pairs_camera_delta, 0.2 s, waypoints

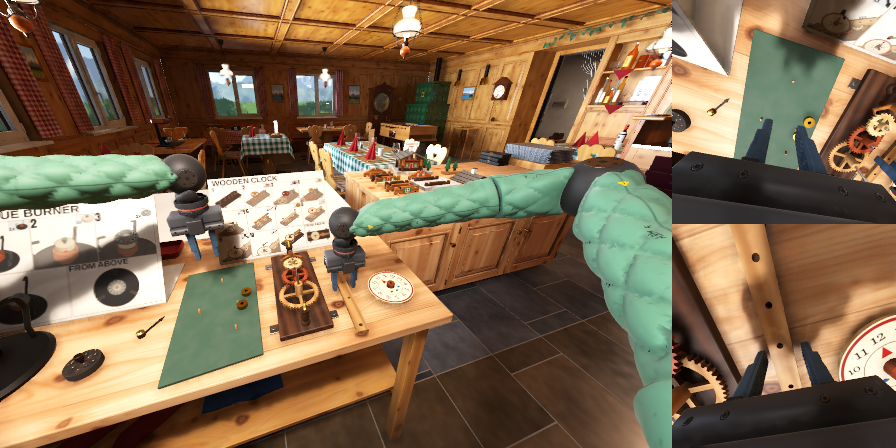R 24 184 701, 0 89 46, 96 -12 24, 47. L -338 76 607, 0 89 45, 92 -18 36, 32. Base. Camera 496, 0 -89 -45

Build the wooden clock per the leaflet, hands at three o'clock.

R: position x=+0 y=+0 z=+0 rotation rx=-0.1 ry=+0.0 rz=-0.1 grip=-27 | L: position x=+0 y=+0 z=+0 | base forward=+0 left=+0 turn_left=+0.0
